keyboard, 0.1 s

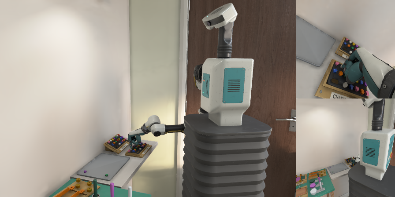R -106 582 1367, -21 98 -1, -91 -20 38, 0, tips 21 44 80, 17 47 124, 6 44 75, -10 40 66, -22 39 59. Base. Camera 1445, 0 19 98, 100 0 0

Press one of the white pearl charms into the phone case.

> d1 f4 w1
